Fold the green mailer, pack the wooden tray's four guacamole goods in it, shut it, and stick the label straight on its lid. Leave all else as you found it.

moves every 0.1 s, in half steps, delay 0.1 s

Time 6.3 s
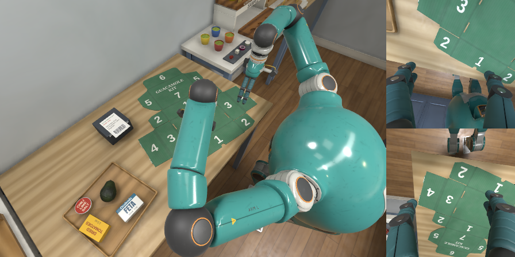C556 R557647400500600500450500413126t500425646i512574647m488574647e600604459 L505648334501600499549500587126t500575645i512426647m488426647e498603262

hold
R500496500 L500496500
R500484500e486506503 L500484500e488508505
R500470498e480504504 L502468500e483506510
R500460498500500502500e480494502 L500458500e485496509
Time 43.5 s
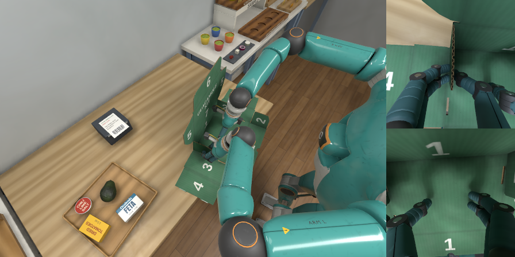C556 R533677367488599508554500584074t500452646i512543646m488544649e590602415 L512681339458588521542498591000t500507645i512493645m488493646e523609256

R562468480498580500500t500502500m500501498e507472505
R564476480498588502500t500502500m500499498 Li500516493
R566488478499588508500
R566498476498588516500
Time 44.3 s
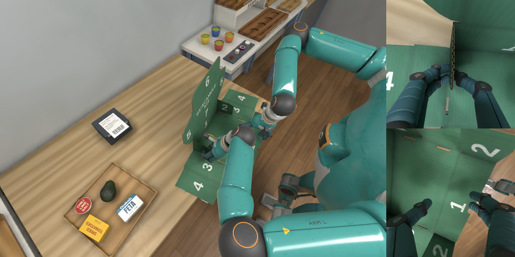C556 R560674358480597514596522484072t500455645i512544646m488544647e593602419 L513681339459588521542498591000t500507645i512493645m488493646e523609256

R537550484488546523500
R515560493495520509500
R500544498
R498520500
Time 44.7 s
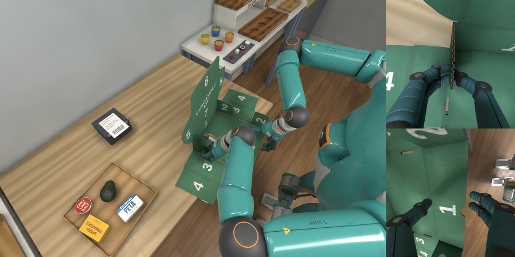C556 R566685355470594515584533457072t500455645i512544646m488544647e594617419 L513681339459588521542498591000t500507645i512493645m488493646e523609256

hold
hold
R487502507
R475502512 Lt500478487i500515494m500517491
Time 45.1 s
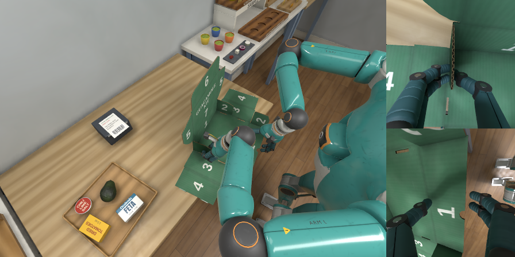C556 R565686356471594515584533458072t500455645i512544646m488544647e594617419 L512681339458588521542498591000t500507645i512493645m488493646e523609256

R477508510
R484512505498500496500t500501500i500499500m500499500
R490506505493500485500t500504500i500497500m500497500
R494492505487500473500t500503500
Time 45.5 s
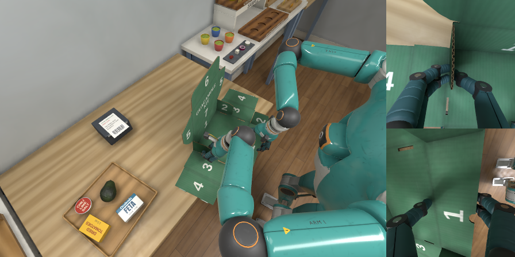C556 R561687357475596513586528457070t500456645i512543646m488543647e595617420 L513681339458588521542498591000t500507645i512493645m488493646e523609256

R494486505485500467500t500506500i500495500m500496500
R492488505485500467500t500512499i500491500m500491500e503486508
R492490503485500471500t500521497i500484498m500484498
R490492503485500473500t500526495i500480497m500480497
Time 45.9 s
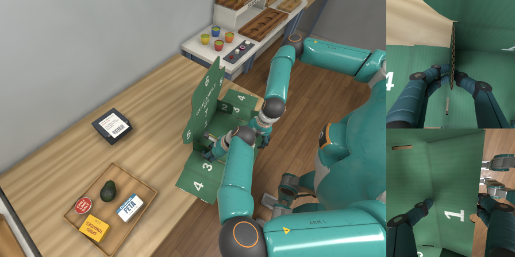C556 R561684358497600502589504455060t500462645i512539646m488539647e596615422 L513681339458588521542498591000t500507645i512493645m488493646e523609256

R488496505488500475500i500483497m500483497
R488496505490500479500t500517496i500483497m500483497 L500510498
R488500505492502481500t500508499i500488499m500489499
R488502505492502481500t500503500i500491500m500492500
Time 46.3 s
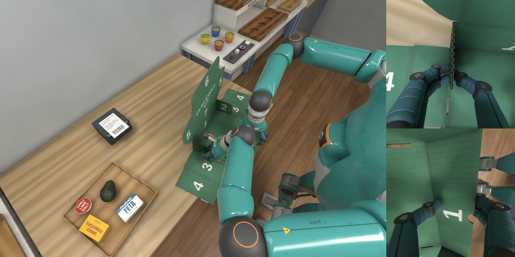C556 R560682358512599494589487456038t500476643i512531645m488531645e596615422 L512681339458588521542498591000t500507645i512493645m488493646e523609256

R487504507492500483500t500499501i500494500m500494500
R487506507492500483500t500500501
R487506507495502484500t500505499i500488498m500488498
R486508505495502486500t500510497i500484497m500484497
